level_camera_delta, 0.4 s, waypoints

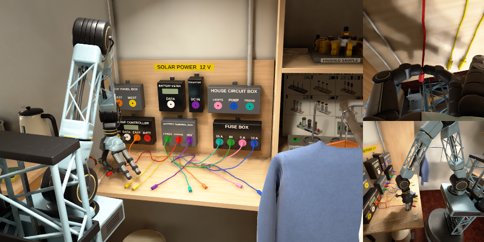R -353 789 1466, -1 99 -16, 87 -7 -48, 0, tips 0 -15 157, 30 118 163, 0 8 160, -30 114 166. Base. Camera 836, -2 35 94, 100 5 0

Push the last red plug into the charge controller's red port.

R513455510502449503501t500503499i500501499m500495497r500505496
